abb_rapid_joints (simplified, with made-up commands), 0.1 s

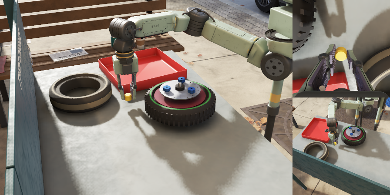R joints 57 106 -84 83 -74 98 124, 772 -133 930, 0 0 -100, 99 -10 0, 26. Torso joints 599. Camera 1036 962 1547, -25 -83 -49, -95 31 -4
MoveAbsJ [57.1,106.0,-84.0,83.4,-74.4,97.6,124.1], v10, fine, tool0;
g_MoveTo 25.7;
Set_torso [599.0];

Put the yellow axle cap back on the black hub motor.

MoveAbsJ [57.7,109.1,-79.6,84.3,-71.4,101.7,125.5], v300, fine, tool0;
g_MoveTo 0.4;
Set_torso [600.0];
